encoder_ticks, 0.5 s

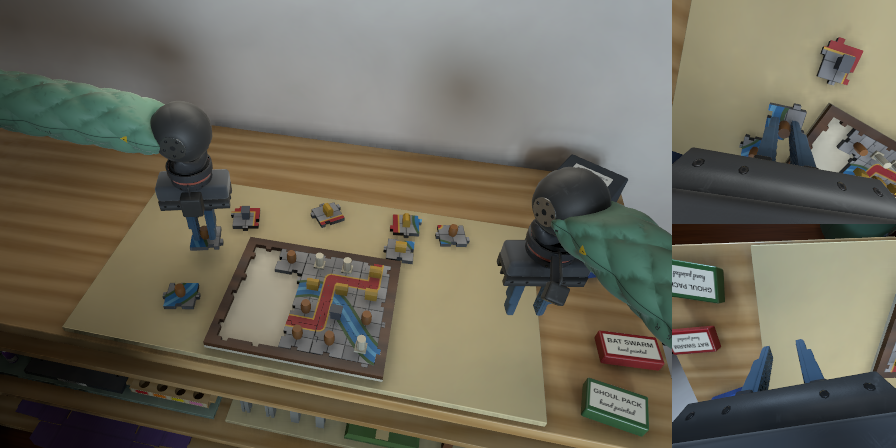R joints 126 77 -121 120 -82 90 25, 614 -472 96, 0 0 -100, -26 96 0, 34. L joints 107 38 -102 120 -80 82 -81, 635 67 78, 0 0 -100, 34 -94 0, 16. Torso joints 503. Camera 77 -316 733, 69 18 -70, 27 -96 2
3482,2930,670,3411,1116,3071,2332,34,3260,2485,887,3413,1138,2980,1129,16,503

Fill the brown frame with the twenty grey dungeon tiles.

3482,2928,671,3411,1117,3072,2333,34,3295,2359,874,3379,1180,2945,1745,0,502
